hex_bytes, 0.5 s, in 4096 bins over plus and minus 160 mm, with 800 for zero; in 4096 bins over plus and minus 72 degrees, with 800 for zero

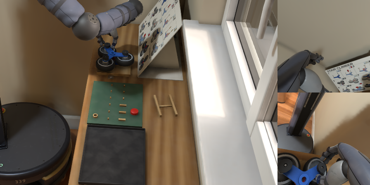R -58 977 1531, 0 100 1, -90 0 44, 36, tips 15 21 125, 24 72 126, 6 72 125, -10 40 66, -22 40 60. L 101 502 1655, 0 100 0, -97 0 -24, 96, tips 15 12 123, 21 -106 124, 4 -106 125, -13 -107 122, -28 -104 102. Camera 1815, 5 63 78, 100 -8 0

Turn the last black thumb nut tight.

8048028128028133A9C8F80386B80180178E8018007A1801800800800800800800800800800800800800000800800800800800800800800800800800800800800800
